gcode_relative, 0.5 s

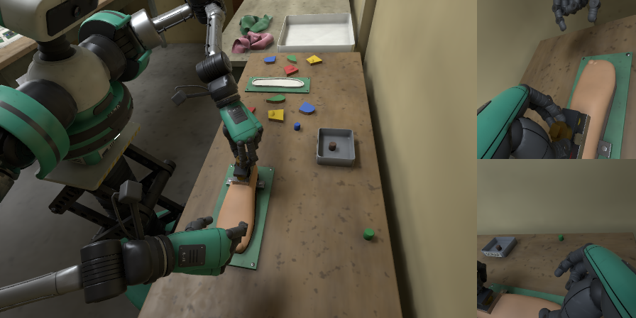R 488 -250 145, 1 77 -64, 100 -1 0, 33, tips 15 14 124, 15 79 126, 6 44 74, -10 40 66, -21 40 59. L 472 -45 113, -1 0 -100, -69 72 1, 21, tips 16 -28 124, 24 -64 126, 6 -65 125, -10 -41 57, -22 -41 52. Base. Camera 626 -513 595, -23 68 -70, 97 22 -11

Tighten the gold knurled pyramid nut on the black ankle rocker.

T1 G91 G1 X0.0 Y0.0 Z0.0 A0.0 B0.0 C0.0 S32.9
T2 G91 G1 X-1.1 Y-0.3 Z1.2 A-0.4 B-0.6 C-27.8 S6.4
T2 M100 (thumb) -1.4 0.7 -0.2
T2 M100 (index) 0.5 1.2 -0.7
T2 M100 (ring) -0.9 -1.0 -1.3
T2 M100 (little) -0.3 -0.9 -0.6
